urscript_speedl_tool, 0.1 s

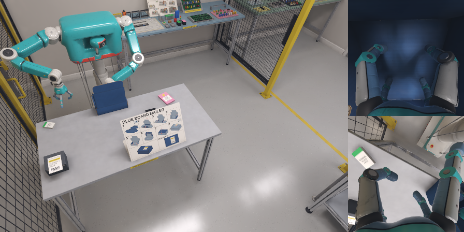R -749 1181 1217, 0 100 -2, 99 0 17, 46, tips 0 -29 111, 96 0 109, 0 30 111, -95 0 110. L -423 1320 1332, 0 100 0, 93 0 -37, 99, tips 0 56 123, 56 0 123, 0 -56 123, -56 0 123. Base. Camera 2185, 4 74 68, 100 -5 0

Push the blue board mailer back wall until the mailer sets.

speedl(in_tool([0.025, -0.060, 0.003, 0.02, 0.02, -0.68]), a=5) # right
rq_move(162) # right
set_thumb([0.000, 0.000, 0.000]) # right
set_index([0.000, 0.000, 0.000]) # right
set_middle([0.000, 0.000, 0.000]) # right
set_ring([0.000, 0.000, 0.000]) # right
speedl(in_tool([0.000, 0.000, 0.000, 0.00, 0.00, 0.00]), a=5) # left
rq_move(54) # left
set_thumb([0.000, 0.000, 0.000]) # left
set_index([0.000, 0.000, 0.000]) # left
set_middle([0.000, 0.000, 0.000]) # left
set_ring([0.000, 0.000, 0.000]) # left
set_base([0.000, 0.000, 0.00])
